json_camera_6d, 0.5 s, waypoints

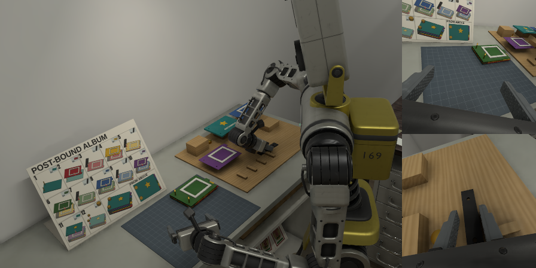R 281 53 1727, 66 21 72, 64 35 -68, 34. L -36 269 1211, -30 -11 95, 93 -25 26, 110. Base. Camera 973, -8 -85 -51
{"right": {"position": [0.281, 0.053, 1.727], "rotation": [0.391, -0.915, -0.098, 0.641, 0.347, -0.685], "gripper": 0.034}, "left": {"position": [-0.036, 0.269, 1.211], "rotation": [-0.205, -0.964, -0.171, 0.933, -0.245, 0.263], "gripper": 0.110}, "base": [0.000, 0.000, 0.000]}

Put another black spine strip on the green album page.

{"right": {"position": [0.283, 0.054, 1.726], "rotation": [0.394, -0.913, -0.102, 0.634, 0.350, -0.689], "gripper": 0.010}, "left": {"position": [-0.036, 0.269, 1.211], "rotation": [-0.205, -0.964, -0.172, 0.933, -0.246, 0.263], "gripper": 0.110}, "base": [0.000, 0.000, 0.000]}
